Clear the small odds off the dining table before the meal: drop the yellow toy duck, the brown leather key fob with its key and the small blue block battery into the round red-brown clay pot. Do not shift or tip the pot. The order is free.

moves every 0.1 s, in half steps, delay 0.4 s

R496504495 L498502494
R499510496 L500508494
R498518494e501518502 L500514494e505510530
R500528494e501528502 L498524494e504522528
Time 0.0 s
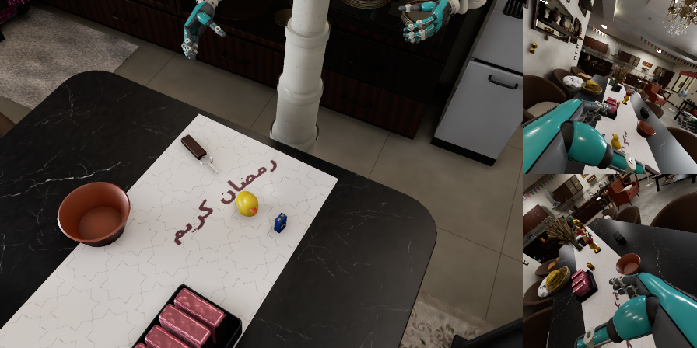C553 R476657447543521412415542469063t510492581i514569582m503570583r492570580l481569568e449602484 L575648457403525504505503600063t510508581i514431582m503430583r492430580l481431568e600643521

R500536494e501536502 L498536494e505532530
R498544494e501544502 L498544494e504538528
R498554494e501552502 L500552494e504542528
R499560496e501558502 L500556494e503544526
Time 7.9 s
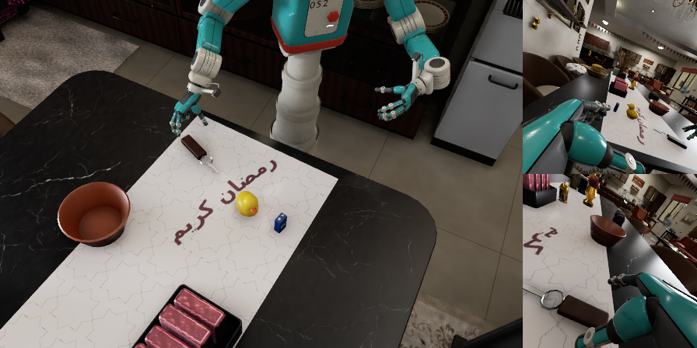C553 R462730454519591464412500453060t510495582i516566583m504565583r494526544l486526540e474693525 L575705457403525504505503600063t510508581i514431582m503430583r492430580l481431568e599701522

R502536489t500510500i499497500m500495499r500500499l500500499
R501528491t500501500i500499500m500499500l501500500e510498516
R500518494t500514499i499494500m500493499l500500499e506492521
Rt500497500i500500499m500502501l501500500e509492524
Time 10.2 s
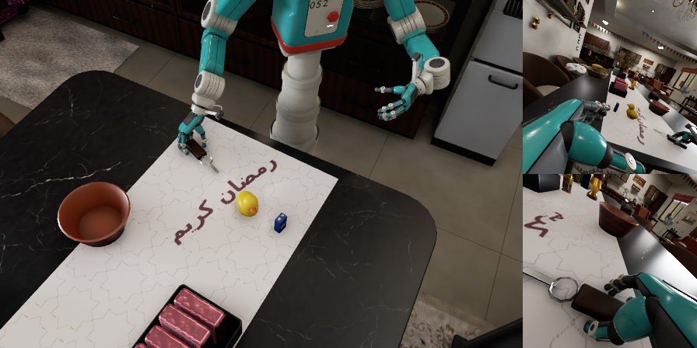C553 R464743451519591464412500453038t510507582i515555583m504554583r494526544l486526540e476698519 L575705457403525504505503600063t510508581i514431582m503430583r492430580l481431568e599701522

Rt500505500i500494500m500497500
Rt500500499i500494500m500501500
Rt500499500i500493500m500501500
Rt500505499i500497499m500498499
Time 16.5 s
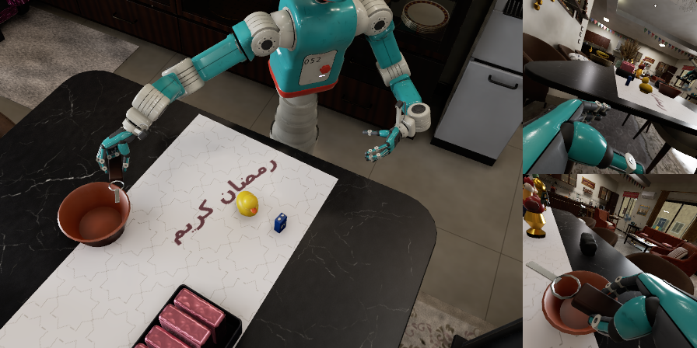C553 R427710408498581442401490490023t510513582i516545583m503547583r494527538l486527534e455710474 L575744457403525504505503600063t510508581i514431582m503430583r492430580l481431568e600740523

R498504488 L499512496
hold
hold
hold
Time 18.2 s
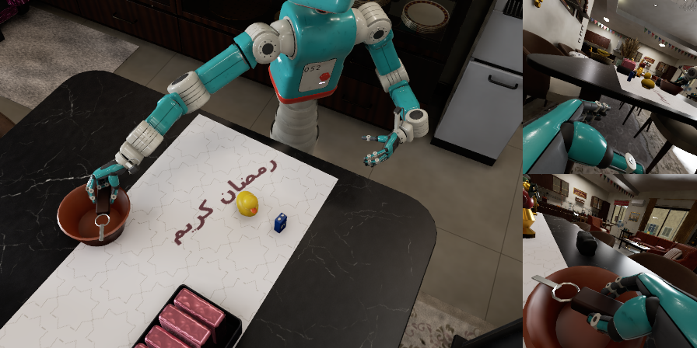C553 R419726400488577437402482497023t513513582i516547583m503546582r493528536l487528532e458716467 L576749458403524504505504600063t510508581i514431582m503430583r492430580l481431568e601746523

R496500489
Rt502523491i498487496m501486494
Rt501516495i498492498m501491497
R493502486t500504500i500498500m500498500
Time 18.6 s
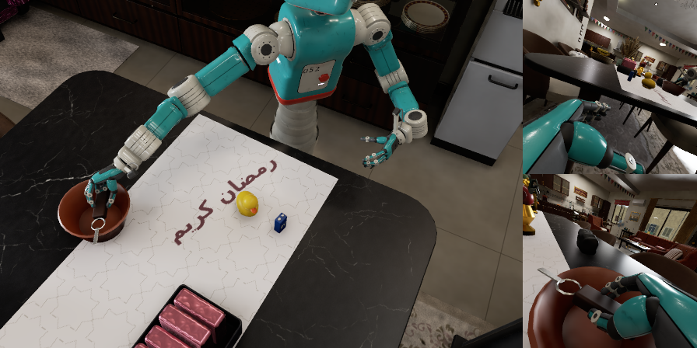C553 R418728398489577438402483496021t514516582i516546583m503548584r493529537l486528533e459717466 L575750457403525504505503600063t510508581i514431582m503430583r492430580l481431568e601746523

Rt499499500i500502500m499502500
R493502486t499497500i500504500m499504500
R494494485t499494499i500508499m500507499r500500501
R498472490501498497500t498483500i500517500m500516499r500498502l500499502
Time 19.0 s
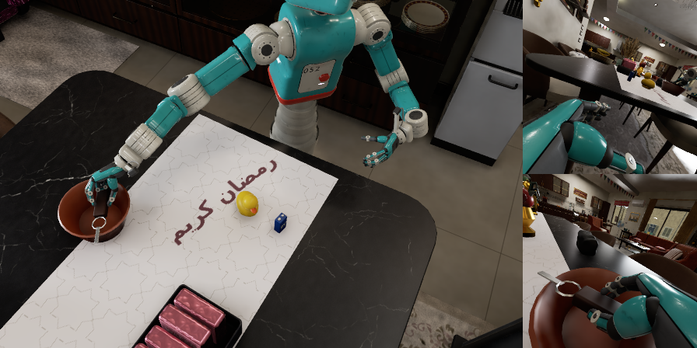C553 R418728399489577437402482496021t515516582i516546583m504548583r493529537l486528533e459717466 L575749457403525504505503600063t510508581i514431582m503430583r492430580l481431568e601746523

R507450495502496495500t497486500i500513500m501511499r500498503l501498503
R522430501504492492500r500500503l500499503
R540420504505486490500t498497500r500500502e480470520
R560424506507482485500i499500500l500500501e484470519
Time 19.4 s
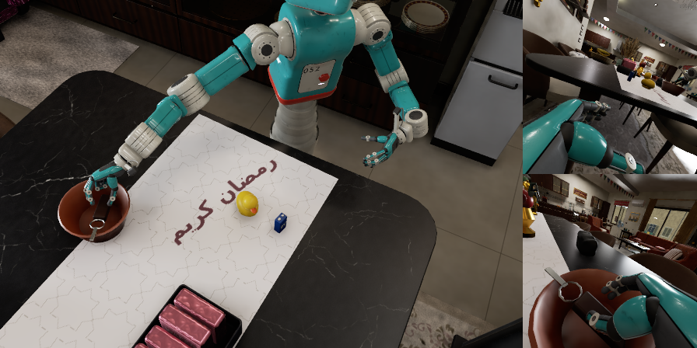C553 R418726399489577437402483496028t514513582i516550583m503552584r493529537l486528533e459716466 L575749457403525504505503600063t510508581i514431582m503430583r492430580l481431568e601746523

R577438506508480482500t499500500r500500501l500500501e489476510
R589458505509478479500r500500501e494486507
R598476504509476479500r500500501l500500501
R601492501509476479500r500500501l500500501
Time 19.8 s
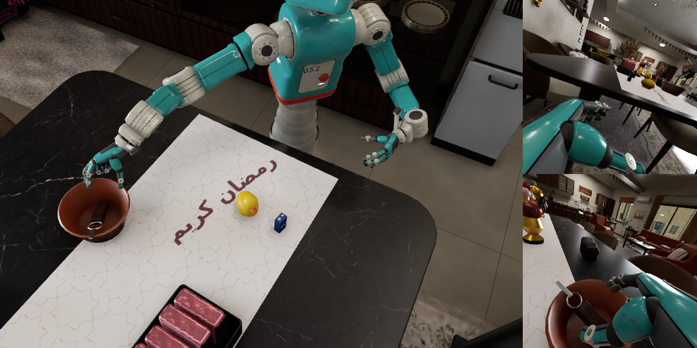C553 R426710402498579438401489489054t511499582i516563583m504563583r493527541l486526537e455709469 L575749457403525504505503600063t510508581i514431582m503430583r492430580l481431568e601746523

R603506501509476479500r500500501l500500501
R602516499509478479500r500500501l500500501
R601526497508478480500r500500501
R600536495508480480500l501499501e504506494
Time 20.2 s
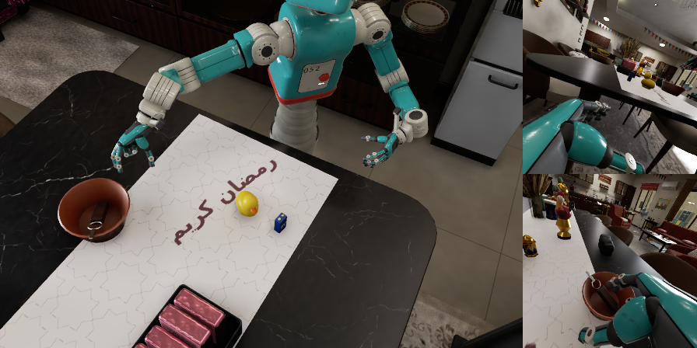C553 R446702406519581445404504473054t510499582i515562583m504563583r493527542l486526538e454706470 L575749457403525504505503600063t510508581i514431582m503430583r492430580l481431568e601746523

R598542494508482480500e502496495
R592550494506484483500e505500492
R583554493506484487500e510514488
R569550491505488490500e515522484
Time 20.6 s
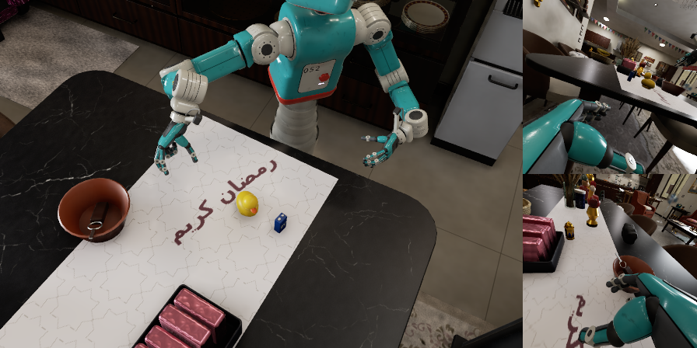C553 R468706407538580454411519459054t510499582i515562583m504563583r493527543l485526539e455708468 L575749457403525504505503600063t510508581i514431582m503430583r492430580l481431568e601746523

R550540490504492492500e512518487
R523524494e508510493
hold
hold
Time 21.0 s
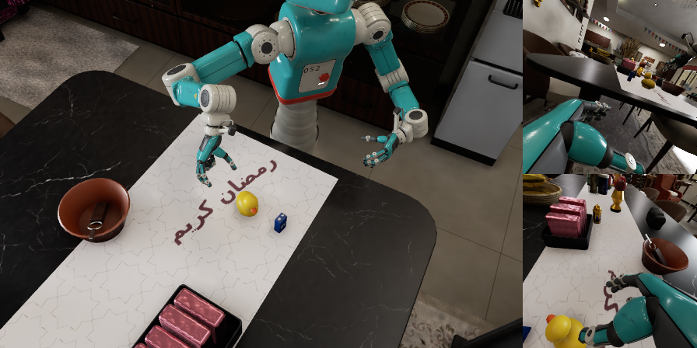C553 R485715408550578462418529451054t510499582i515562583m504563583r493527543l486525539e457709466 L575749457403525504505503600063t510508581i514431582m503430583r492430580l481431568e601746523

R498502494
hold
R505512490
R512524485
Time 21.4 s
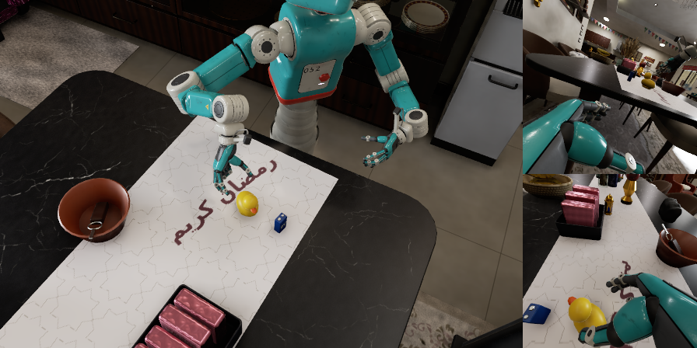C553 R492720407553577465420532449054t510499582i515562583m504563583r493527543l486525539e459713464 L575749457403525504505503600063t510508581i514431582m503430583r492430580l481431568e601746523

R516534481
R520540480
R520540480
R518536480
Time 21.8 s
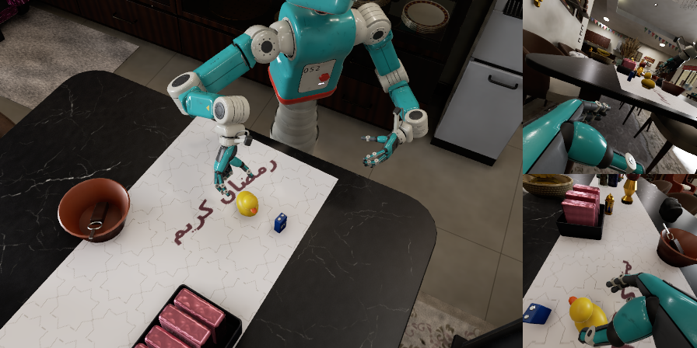C553 R493721407553577465420532449054t510499582i515562583m504563583r493527543l486525539e459713464 L575749457403525504505503600063t510508581i514431582m503430583r492430580l481431568e601746523

R513528484
R510522488
R505516492
R502510493
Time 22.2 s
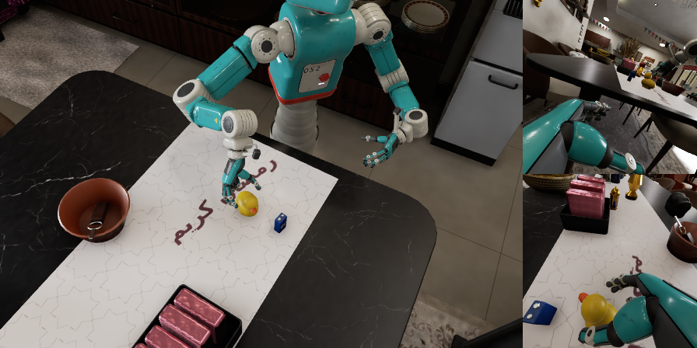C553 R498728404553577465420532449054t510499582i515562583m504563583r493527543l486525539e462718462 L575749457403525504505503600063t510508581i514431582m503430583r492430580l481431568e601746523

hold
hold
hold
hold
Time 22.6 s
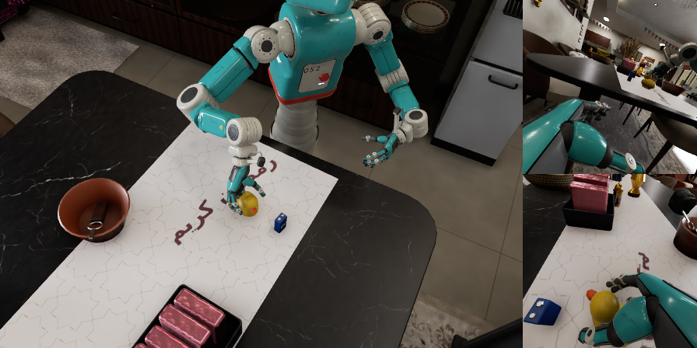C553 R500732402554577465420532449054t510499582i515562583m504563583r493527543l486525539e465720461 L575749457403525504505503600063t510508581i514431582m503430583r492430580l481431568e601746523

hold
R498502494
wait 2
Rt500503500i500499500m501498500
Rt500505500i500496500m501495500
Rt500505500
Rt499505500i500496500m500495500
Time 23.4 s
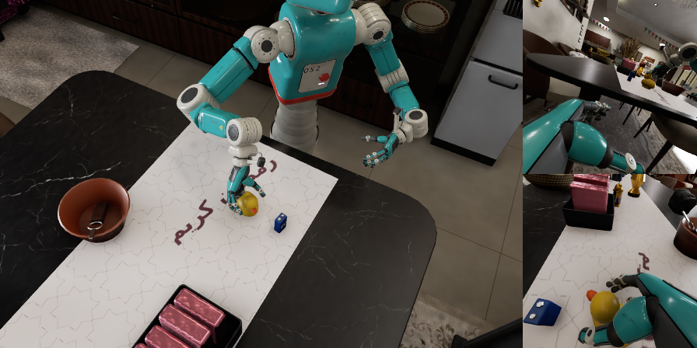C553 R500732402553577465420532449053t510499582i515562583m504563583r493527543l486525539e465720461 L575749457403525504505503600063t510508581i514431582m503430583r492430580l481431568e601746523

Rt499505500i500496500m500495500
Rt500505500m500495500
Rt500505500i500496500m500495500
Rt500504500i500496500m500495500
Rt500504500i500496500m500495500
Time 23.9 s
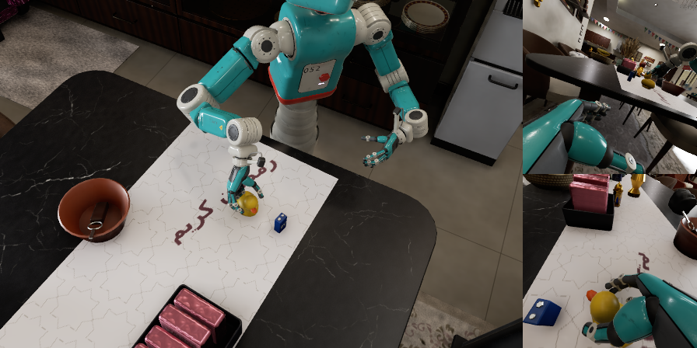C553 R500732402553577465420532449043t510505582i515558583m504558583r493527543l486525539e465720461 L575749457403525504505503600063t510508581i514431582m503430583r492430580l481431568e601746523

Rt500504500i500496500m500495500
Rt500499500i500495500m499500500
Ri500494500
Ri500494500
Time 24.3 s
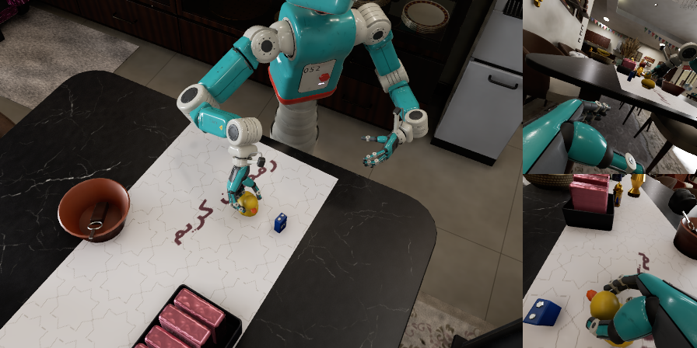C553 R500732402553577465420532449033t510510582i515553583m504552583r493527543l486525539e465720461 L575749457403525504505503600063t510508581i514431582m503430583r492430580l481431568e601746523

Ri500494500
Rt501507499i500498499m501497499
Rt501512499i500498499m501495499r500500498l500500499
Rl500500498
R496490495t500509499i500495499m500495499
